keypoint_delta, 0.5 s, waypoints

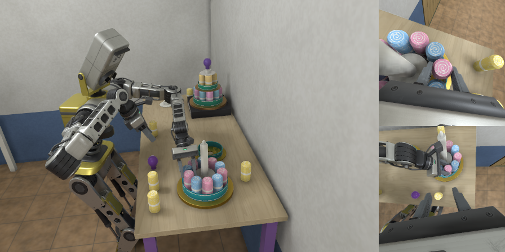R -181 584 994, 45 88 17, 35 0 -94, 51. L -39 797 1009, 14 76 -63, -98 0 -22, 44. Base. Camera 1707, -2 48 87, 100 5 0

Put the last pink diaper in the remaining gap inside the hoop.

L500506500505500501496500499 B500500500
